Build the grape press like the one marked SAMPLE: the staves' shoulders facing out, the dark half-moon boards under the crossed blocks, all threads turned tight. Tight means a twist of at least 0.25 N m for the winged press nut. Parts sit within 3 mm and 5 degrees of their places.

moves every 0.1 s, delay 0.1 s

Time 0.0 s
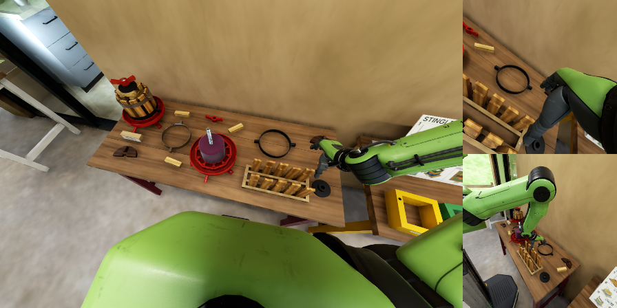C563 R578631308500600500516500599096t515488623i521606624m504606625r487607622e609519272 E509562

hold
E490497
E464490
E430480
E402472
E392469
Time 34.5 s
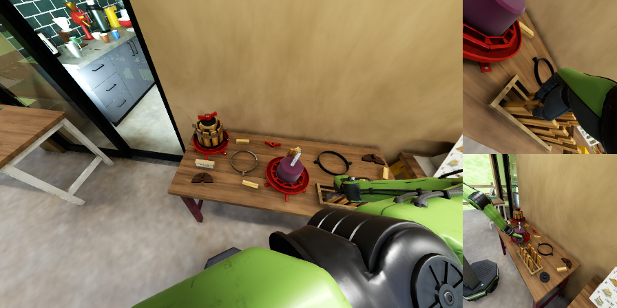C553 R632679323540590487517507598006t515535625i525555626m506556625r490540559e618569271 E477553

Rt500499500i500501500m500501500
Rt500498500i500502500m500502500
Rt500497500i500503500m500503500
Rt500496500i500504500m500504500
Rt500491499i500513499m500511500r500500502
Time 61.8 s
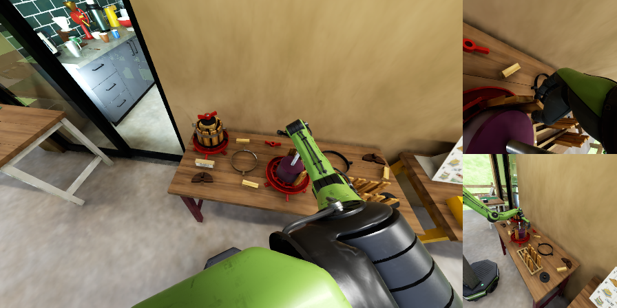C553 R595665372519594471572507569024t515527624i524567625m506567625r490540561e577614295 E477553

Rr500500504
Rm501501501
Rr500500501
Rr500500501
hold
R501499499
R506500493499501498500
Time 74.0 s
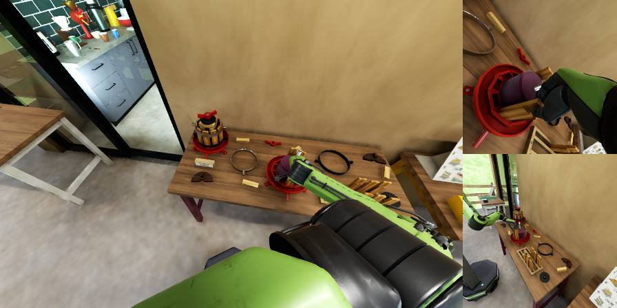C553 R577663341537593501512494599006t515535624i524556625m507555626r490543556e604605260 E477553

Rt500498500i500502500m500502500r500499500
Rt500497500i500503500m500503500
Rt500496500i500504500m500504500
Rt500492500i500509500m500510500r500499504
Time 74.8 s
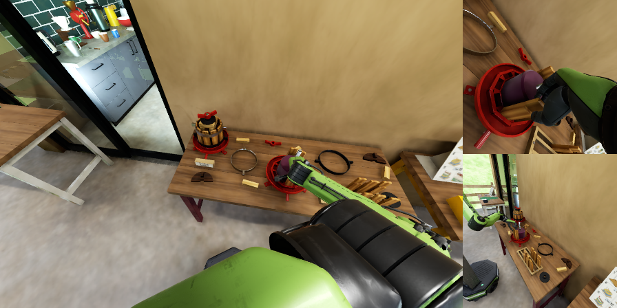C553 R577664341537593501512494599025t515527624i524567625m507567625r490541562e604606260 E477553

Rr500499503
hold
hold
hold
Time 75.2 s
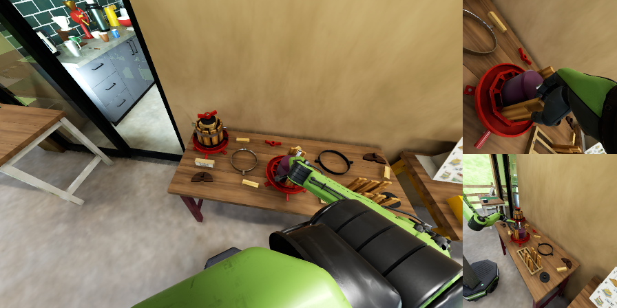C553 R577664341537593501512494599026t515526624i524567625m507568626r490540566e604606260 E477553

R505490498500500496500
R512482497500501492500
R521479497500502489500
R529482498499503488500
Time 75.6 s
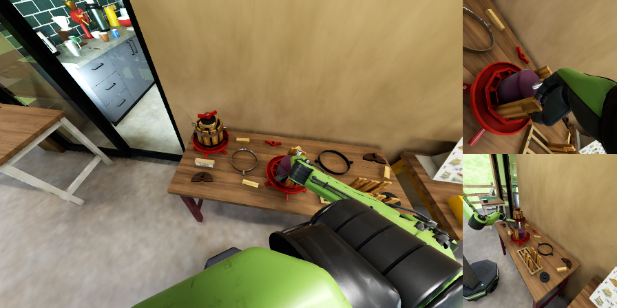C553 R581659340543590501512493599026t515526624i524567625m507568626r490540566e608600263 E477553

R537488500499504487500
R543494504499505488500
R549501509500505489500
R552506513501503492500
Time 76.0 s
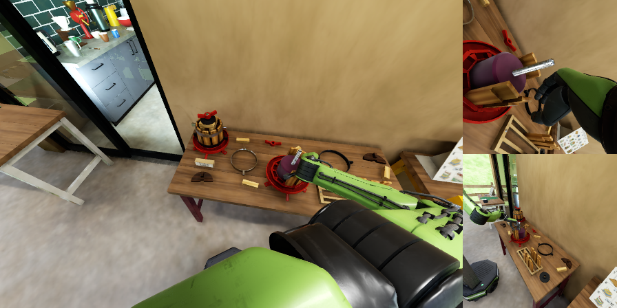C553 R597654341558581497517492598026t515526624i524567625m507568626r490540566e613589267 E477553

R554510516502501495500
R554512516503500498500
R554513515503499500500
R555512513502498502500
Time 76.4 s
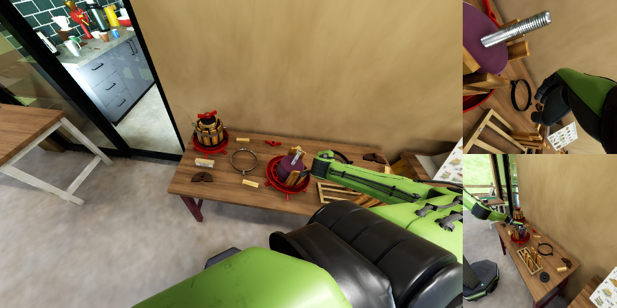C553 R620659347562578498518489598026t515526624i524567625m507568626r490540566e615580270 E477553

R556511509502497504500
R556508505501497505500
R555505502501497507500
R553503498500497508500
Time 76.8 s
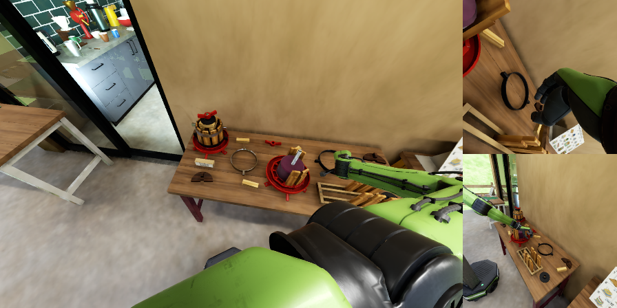C553 R642663350558581501515488598026t515526624i524567625m507568626r490540566e617574273 E477553

R549501492499497509500
R545500487498498510500
R540499480498498511500
R535499473497499512500
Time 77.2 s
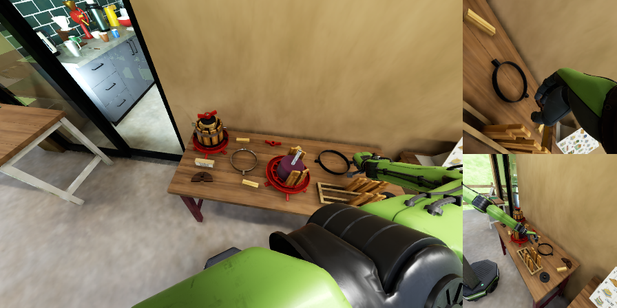C553 R662664346546589502513491599026t515526624i524567625m507568626r490540566e617571274 E477553

R530500463495499514500
R524502455494500515500
R517503453494501515500
R510503454494501514500
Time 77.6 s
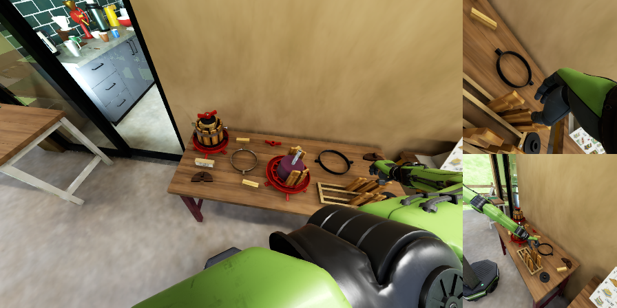C553 R673665330528596496513500599026t515526624i524567625m507568626r490540566e618572269 E477553

R503504463495501511500
R500504473496501508500
R498503486498501505500
hold
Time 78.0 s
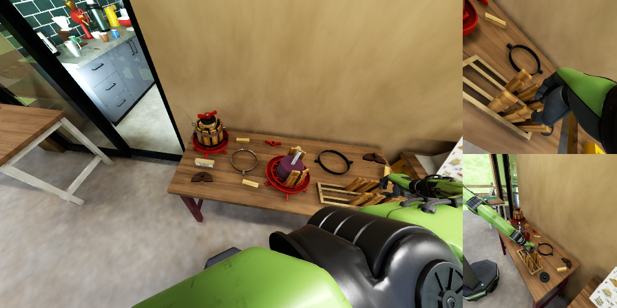C553 R674667316514599490514508599026t515526624i524567625m507568626r490540566e619573266 E477553

hold
hold
R499505501500500498500
R499511501501501495500
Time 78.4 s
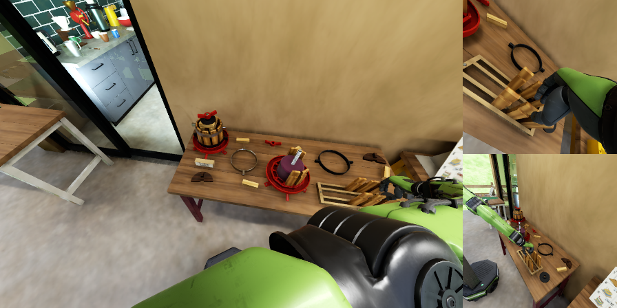C553 R674667316513599490515508599026t515526624i524567625m507568626r490540566e619573266 E477553

R499516500503501494500
R499516500504501494500
R499515499505501495500
R499513500504501496500
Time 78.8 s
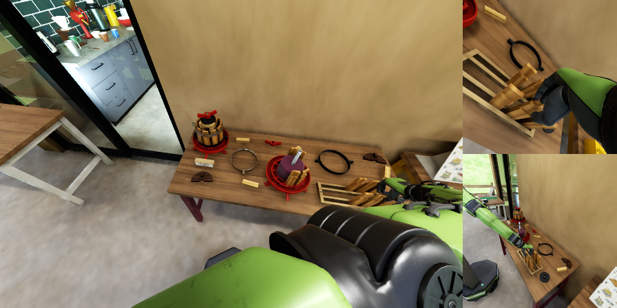C553 R674673316521598493516503599026t515526624i524567625m507568626r490540566e618578262 E477553

R499509499
hold
R500500501
Rt500504500i500497500m500495500
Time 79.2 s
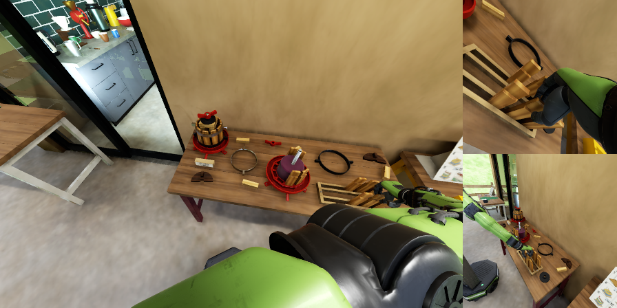C553 R674676316523597496517500599026t515526624i524567625m507568626r490540566e617581261 E477553

Rt500505500
Ri500496501m500494500
Rt500504500i500496501m500494500
Rt500504500i500495500m500494500
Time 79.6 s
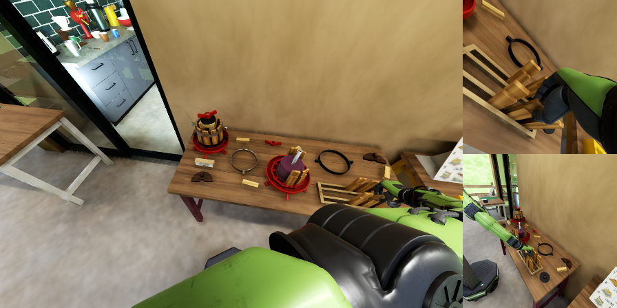C553 R674675316523597496517500599017t515531624i524564626m507562626r490540566e617581261 E477553

Rt500504500i500493500m500494500
Rt500504500i500493500m500494500
Rt500504500i500494500m500496500
Rt500501499m500498499
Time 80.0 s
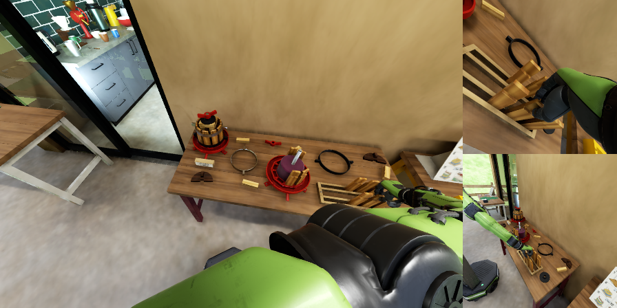C553 R674675316523597496517500599007t515534625i524557626m507556626r490540566e617581261 E477553

Rt500506498i499497498m499497498r500500499
Rt501511496i498496498m499495497r500500497
Rt501514496i498495498m499494497
Ri499495498r500500497
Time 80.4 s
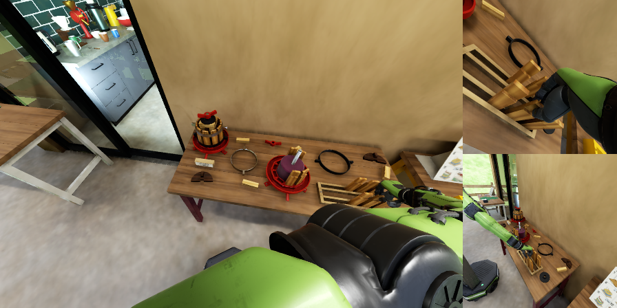C553 R674676316523597496517500599006t515534624i524556626m506555626r490540564e617581261 E477553

Ri499494498r500500497
hold
Rr500500497
hold
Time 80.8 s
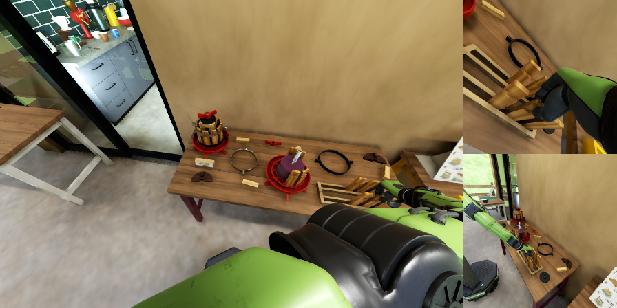C553 R674676316523597496517500599005t515535624i524556626m506555626r490540560e617581261 E477553

Rr500501497
hold
hold
Rr500501498
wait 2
R499497500r500501499e500497500
R499491500e500491500
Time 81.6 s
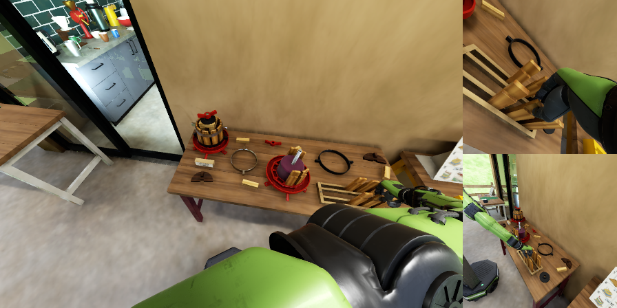C553 R674676316523597496517500599005t515535624i524556626m506555626r490542556e617580261 E477553

R499484500e500485500
R500481499e500482500
R499485499e500486500
R499493500
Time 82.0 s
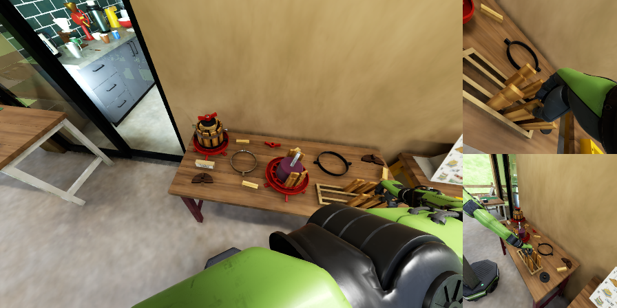C553 R674675316523597496517500599005t515535624i524556626m506555626r490543556e617580261 E477553

hold
hold
hold
hold
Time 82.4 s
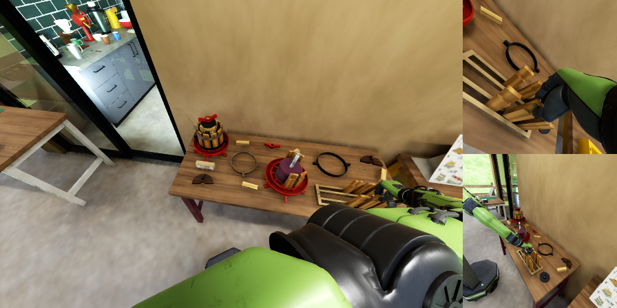C553 R674676316523597496517500599005t515535624i524556626m506555626r490543556e617581261 E477553

R500493509501499499500
R498487518501497499500
R491486526501495500500
R480490526500493503500
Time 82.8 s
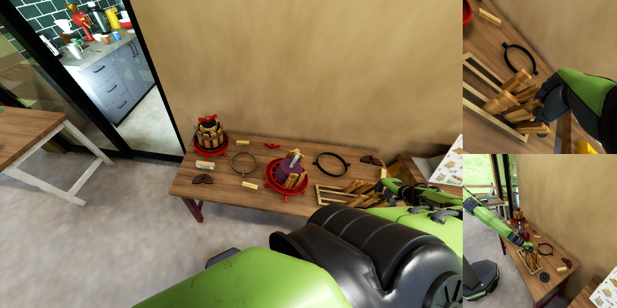C553 R673672321524597497515499599005t515535624i524556626m506555626r490543556e618578264 E477553

R467497521499490507500
R458503515498488509500
R454504512498486509500
R455501513498485508500
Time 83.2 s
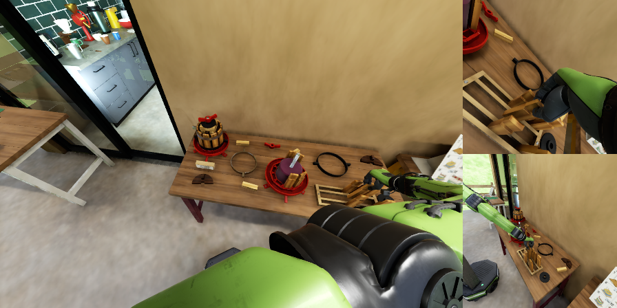C553 R659672329515599499500501600005t515535624i524556626m506555626r490543556e618574267 E477553

R458497516498483506500t500512497
R461493519499481503500
R464491520500481501500
R467490520501481499500
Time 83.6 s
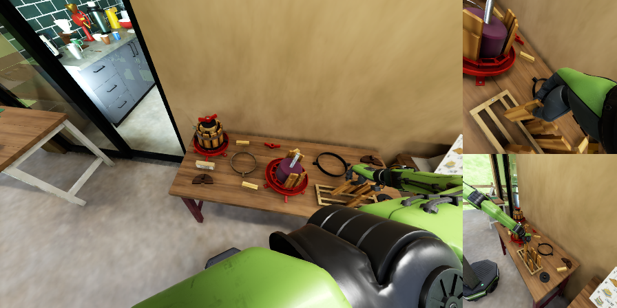C553 R642671336509600499475503597005t515535625i524556626m506555626r490543556e618570272 E477553

R469489520501481498500
R470488519502480497500
R471488518502481497500
R471488518503481497500
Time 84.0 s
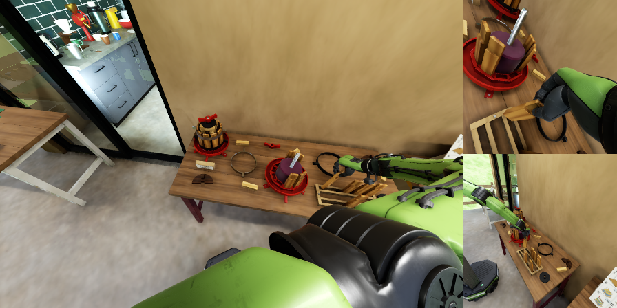C553 R630666345512599504449502586005t515535625i524556626m506555626r490543556e616566279 E477553

R470489516503481497500
R469490513503481498500
R467492509502481498500
R466493506502481499500
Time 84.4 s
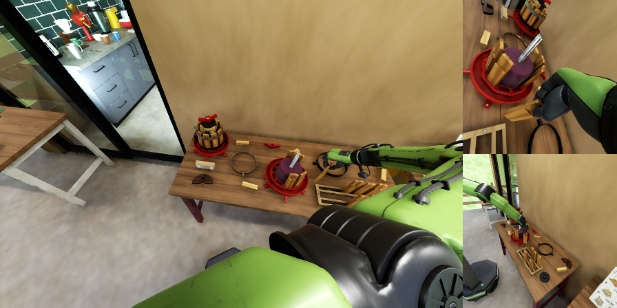C553 R617662351514598511428502570005t515535625i524556626m506555626r490543556e615561284 E477553

R465496501501482500500
R467498497501484501500
R473499495501488501500
R481499495501491501500
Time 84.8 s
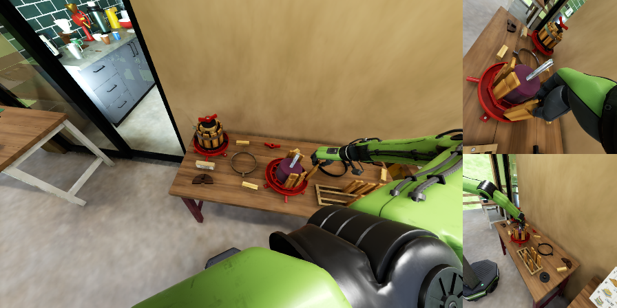C553 R604661351511598516414501550005t515535625i524556626m506555626r490543556e613559287 E477553

R490500497500495501500
hold
R499500500
hold
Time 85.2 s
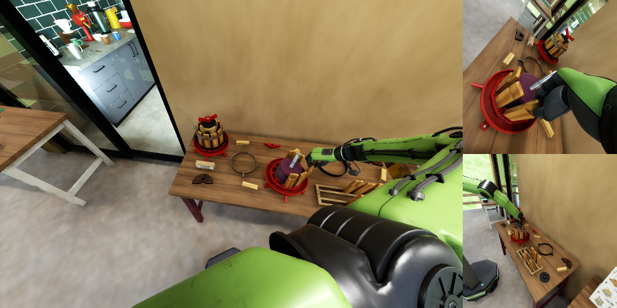C553 R600661351509598517411500545005t515535625i524556626m506555626r490543556e613559288 E477553

hold
hold
R498501499501500499500
R495504499502499498500
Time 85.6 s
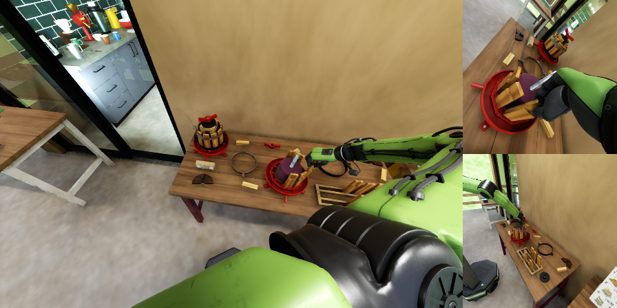C553 R600661351509598517411500545005t515535625i524556626m506555626r490543556e613559288 E477553

R493505498502499497500
R493505498502500497500
R494504498502500497500
R495504498502499498500
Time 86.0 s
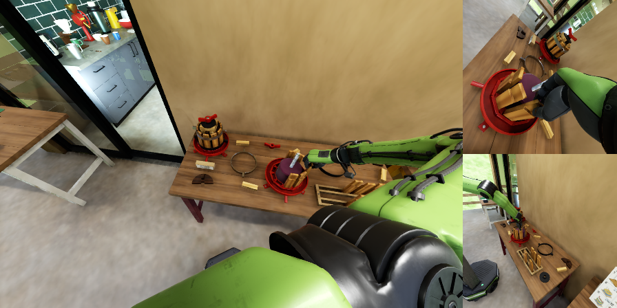C553 R597663350513597520410503544005t515535625i524556626m506555626r490543556e613559287 E477553

hold
hold
hold
R499502500
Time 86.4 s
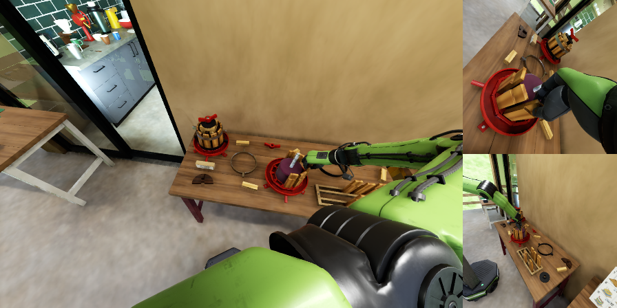C553 R596664350513597521410503544005t515535625i524556626m506555626r490543556e614559287 E477553

R499506500e500506501
R499510500e500510501
R500509500t500512495m500495498e500508501
hold
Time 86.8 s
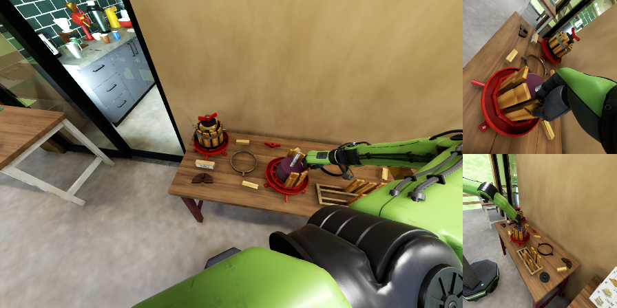C553 R596664350513597521410503544005t515535625i524556626m506555626r490543556e614559287 E477553

hold
hold
hold
hold
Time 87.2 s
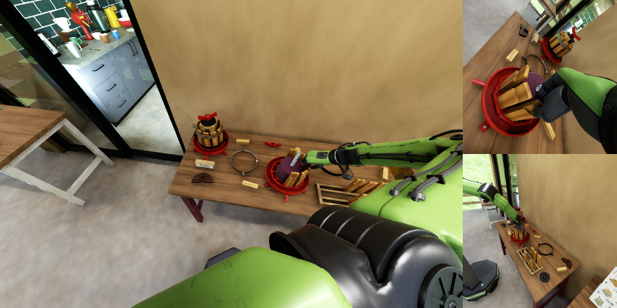C553 R596664350513597521410503544005t515535624i524556626m507555626r490543556e614559287 E477553

R500501500
R500506500e500505500
R500510500500500499500e500510501
R500510500e500509501
hold
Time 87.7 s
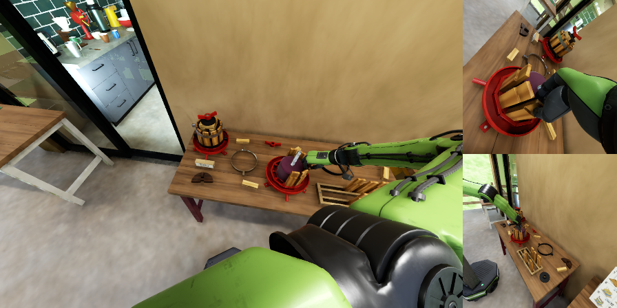C553 R596664350514597521410503544005t515535624i524556626m507555626r490543556e614560287 E477553

hold
hold
hold
Rt501510497i499495498
Rt501504499i500498499m500498499
